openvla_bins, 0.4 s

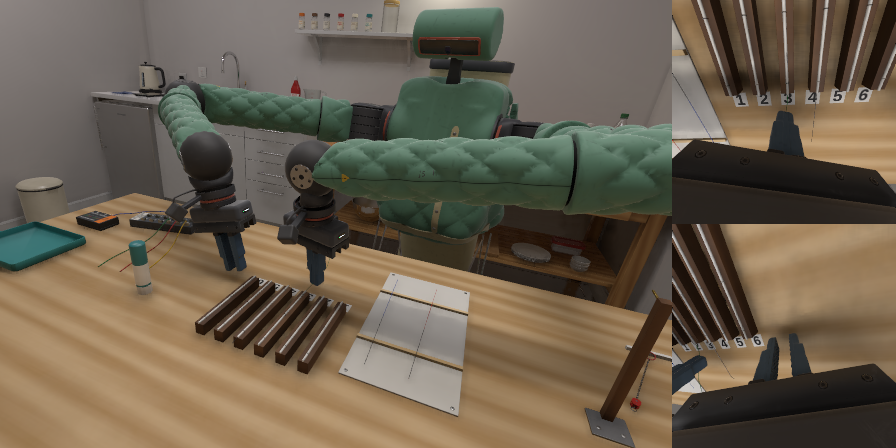R -196 77 689, 16 94 30, -91 2 40, 16. L -35 97 651, 0 88 47, -78 -29 55, 0. Camera 382, 7 -92 -39

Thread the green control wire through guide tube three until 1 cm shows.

128 128 128 128 128 128 37 128 129 127 128 130 128 35
